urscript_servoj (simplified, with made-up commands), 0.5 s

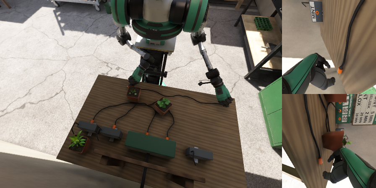R joints -17 13 -50 123 -64 -91 18, 274 -129 50, 11 -73 -67, 99 16 -1, 20, tips 15 23 125, 15 71 125, 6 44 74, -10 40 66, -22 39 60. L joints -34 13 28 120 -16 -41 -16, 294 548 52, 1 80 -60, -100 1 0, 20, tips 15 -22 124, 15 -71 126, 6 -43 74, -10 -40 66, -21 -40 59. Torso joints 342. Base. Camera 795 106 837, -48 -15 -86, -24 97 -3
right: servoj([-0.3052, 0.2350, -0.8727, 2.1384, -1.1131, -1.5932, 0.3088])
right: rq_move(202)
right: set_thumb([0.015, 0.023, 0.125])
right: set_index([0.015, 0.071, 0.125])
right: set_middle([0.006, 0.044, 0.074])
right: set_ring([-0.010, 0.040, 0.066])
right: set_little([-0.022, 0.039, 0.060])
left: servoj([-0.5946, 0.2256, 0.4807, 2.0997, -0.2799, -0.7181, -0.2845])
left: rq_move(202)
left: set_thumb([0.015, -0.022, 0.124])
left: set_index([0.015, -0.071, 0.126])
left: set_middle([0.006, -0.043, 0.074])
left: set_ring([-0.010, -0.040, 0.066])
left: set_little([-0.021, -0.040, 0.059])
set_torso([0.342])
set_base([0.000, 0.000, 0.0000])

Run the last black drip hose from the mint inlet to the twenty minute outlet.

right: servoj([-0.2922, 0.2306, -0.8752, 2.1245, -1.0998, -1.6037, 0.3187])
right: rq_move(203)
right: set_ring([-0.010, 0.039, 0.066])
right: set_little([-0.021, 0.039, 0.060])
left: servoj([-0.5952, 0.2309, 0.4818, 2.0889, -0.2944, -0.7221, -0.2591])
left: rq_move(203)
left: set_index([0.015, -0.071, 0.125])
left: set_little([-0.022, -0.040, 0.058])
set_base([0.000, 0.000, 0.0001])
